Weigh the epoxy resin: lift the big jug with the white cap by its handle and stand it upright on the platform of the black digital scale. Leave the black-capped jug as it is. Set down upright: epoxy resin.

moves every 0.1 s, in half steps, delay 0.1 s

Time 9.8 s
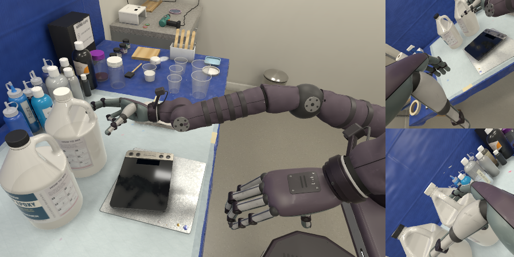C542 R441621388423507437437505577114t515475637i523612640m507611641r491532570l478531563e589595392 L544603308500600500598500482114t515524637i521391641m504391641r487390636l472389618e650530256

R518496466500496500500
R517496461500496500500i500495501m499497500
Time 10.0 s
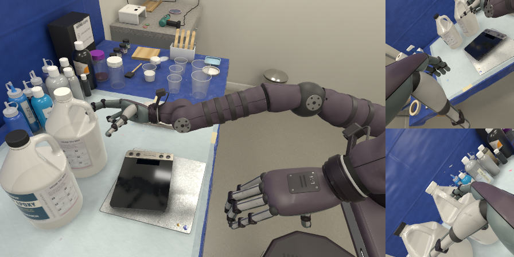C542 R442621386423507436436506577114t515475637i523613640m507612641r491532570l478531563e590592392 L544603308500600500598500482114t515524637i521391641m504391641r487390636l472389618e650530256

R516496459500494500500m499496500
R512498458i501493502
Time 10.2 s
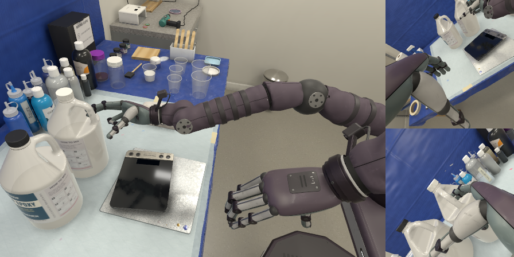C542 R444621383424507435436506576114t515475637i523614639m506611640r491532570l478531563e590590392 L544603308500600500598500482114t515524637i521391641m504391641r487390636l472389618e650530256

R510498459500494500500i501492502m500497500
R508496465m500497500
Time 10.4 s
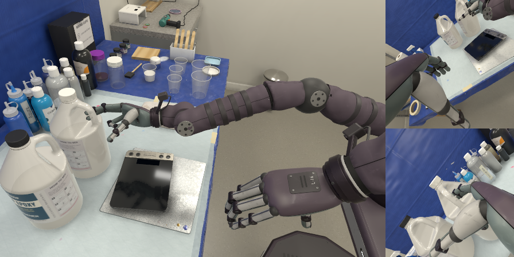C542 R444621380425507434435506576114t515475637i524614639m506609640r491532570l478531563e590590391 L544603308500600500598500482114t515524637i521391641m504391641r487390636l472389618e650530256

Ri500491502m500499500
R506496485i500491502m500501500
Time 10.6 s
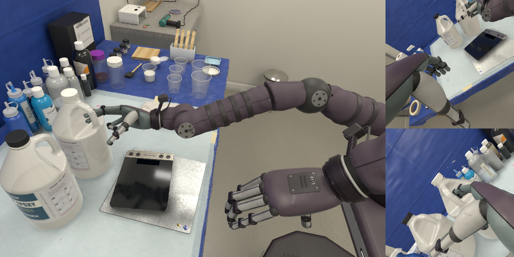C542 R444621378425507434434506575114t515475637i524612640m506608640r491532570l478531563e590589390 L544603308500600500598500482114t515524637i521391641m504391641r487390636l472389618e650530256

Ri500491502
hold
